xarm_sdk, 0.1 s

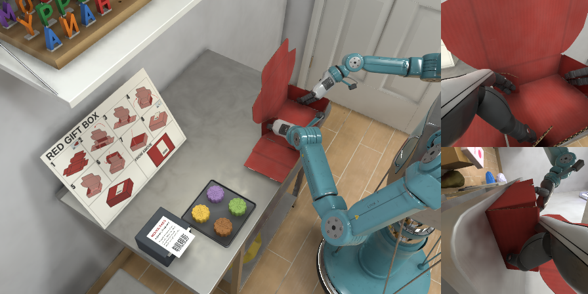R 530 -146 23, 64 16 -75, -4 98 18, 2, tips 13 39 123, 21 55 124, 4 57 125. L 495 37 41, -3 -58 -81, -100 -5 7, 89, tips 15 6 124, 22 -99 125, 4 -99 125. Base. Camera 205 906 1116, 33 -50 -80, -83 -55 0
right.set_servo_cartesian([529.8, -146.0, 23.3, 166.6, 39.4, 173.6])
right.set_gripper_position(21)
right.move_thumb(12.6, 39.0, 122.7)
right.move_index(20.6, 55.5, 124.1)
right.move_middle(4.4, 57.2, 124.9)
left.set_servo_cartesian([494.9, 36.7, 41.4, 175.4, -35.2, -84.6])
left.set_gripper_position(792)
left.move_thumb(14.8, 5.5, 124.1)
left.move_index(21.6, -98.8, 125.5)
left.move_middle(4.3, -99.2, 125.4)
base.move(0.0, 0.0, 0.0)

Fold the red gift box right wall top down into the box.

right.set_servo_cartesian([528.9, -146.6, 4.3, 167.1, 39.1, 174.1])
right.set_gripper_position(0)
right.move_thumb(15.0, 45.1, 121.0)
right.move_index(20.6, 53.4, 123.4)
right.move_middle(4.0, 53.5, 123.0)
left.set_servo_cartesian([495.9, 36.3, 40.5, 175.3, -35.1, -84.5])
left.set_gripper_position(800)
left.move_thumb(14.5, 6.2, 123.9)
left.move_index(21.0, -99.6, 124.9)
left.move_middle(4.4, -99.8, 125.3)
base.move(0.2, 0.0, 0.0)
